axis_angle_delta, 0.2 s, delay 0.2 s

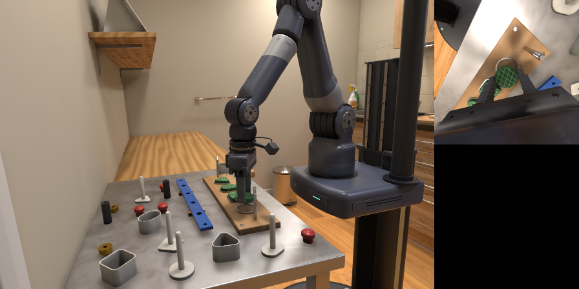R 402 86 61, 0 -1 -100, 59 81 -1, 48. Base. Camera 644 725 342, -26 -95 -20, -96 27 -6

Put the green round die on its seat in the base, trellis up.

position: -0.2 0.6 -0.4; rotation: 0.92 0.13 -0.38 0.7; gripper: 3.8
base: 0.0 0.0 0.0
